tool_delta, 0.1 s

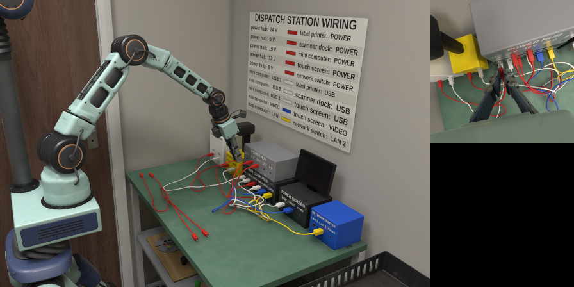R 90 586 1425, 34 91 23, 47 4 -88, 11. Base. Camera 730, 0 35 94, 100 -1 0

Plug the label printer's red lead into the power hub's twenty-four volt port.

R501499503500501500489 B500500500
